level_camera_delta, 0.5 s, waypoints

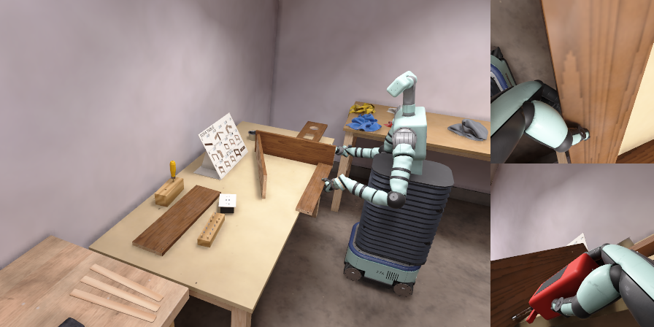R 634 1042 2168, -45 -3 -89, -80 -42 42, 37, tips 12 16 105, 17 67 106, 3 64 105. L 508 1058 1767, -29 1 96, -3 -100 0, 12, tips 14 -25 104, 18 -49 105, 6 -50 105. Base. Camera 1787, 2 47 88, 100 -4 0

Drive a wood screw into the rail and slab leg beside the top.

R495500489500500500485t502526493i501497500m501486496 L501503503499500499488t508458473i498528484m498514493 B500500500
